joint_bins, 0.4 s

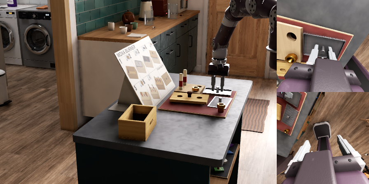R joints -23 13 17 121 0 29 23, 344 -67 1139, 0 0 -100, 0 -100 0, 94. L joints -10 81 3 60 0 37 -32, 563 104 895, 0 0 -100, -67 -74 0, 32. Torso joints 883. Base. Camera -934 1178 1495, 87 -38 -32, -40 -92 -1

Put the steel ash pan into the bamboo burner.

128 128 128 128 128 128 128 255 128 127 129 130 129 125 127 0 128 128 128 128
